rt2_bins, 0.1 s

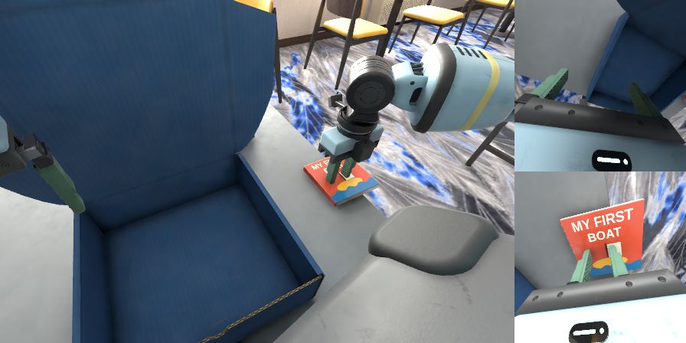R 404 -421 26, 0 0 -100, -18 -98 0, 32. L 469 71 202, 0 0 -100, 0 -100 0, 110. Base. Head -37 46. Camera 210 -48 424, 55 -42 -72, -61 -80 0

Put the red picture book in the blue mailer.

0 128 127 131 130 128 128 181 128 128 128 128 128 128 0 128 128 128 128 128
